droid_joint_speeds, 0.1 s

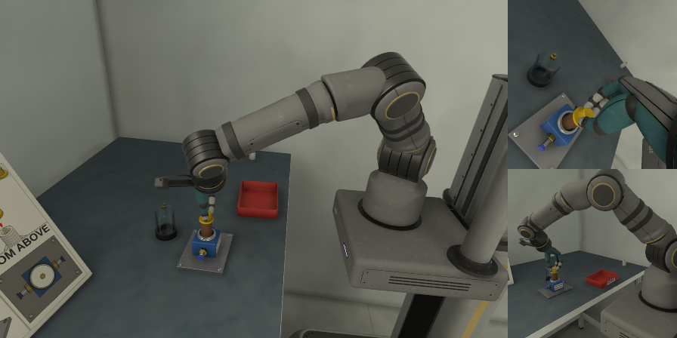R joints -57 42 -40 84 -10 73 111, 491 126 960, 0 1 -100, 10 -99 -1, 11, tips 12 28 104, 18 52 105, 3 50 104. Torso joints 560. Base. Camera 362 699 1371, 5 -89 -46, -100 -8 5

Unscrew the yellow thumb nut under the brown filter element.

[-0.14, -0.74, 0.00, 1.01, -0.82, -1.45, -1.03, 1.00, 0.000, 0.000, 0.000, 0.000, 0.000, 0.000, 0.000, 0.000, 0.000, 0.000, 0.000, 0.000, 0.00]
